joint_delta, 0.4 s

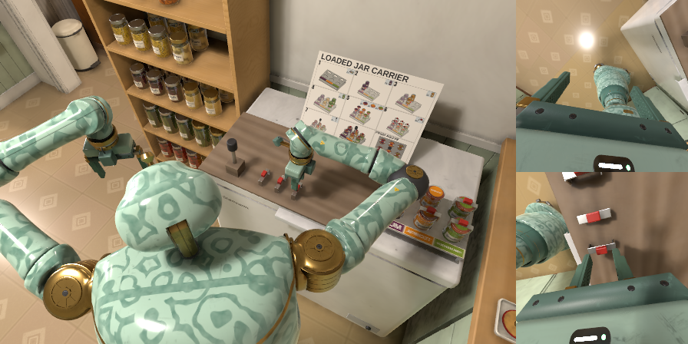R joints 93 62 -84 119 -129 111 -35, 436 -276 81, 0 0 -100, 83 -56 0, 38. L joints 128 51 -93 115 156 -122 108, 419 218 249, 0 0 -100, 0 -100 0, 110. Torso joints 274. Base. Camera -171 -121 968, 60 -3 -80, -10 -99 -4

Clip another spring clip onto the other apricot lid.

R462498492495484462521500 B500500500
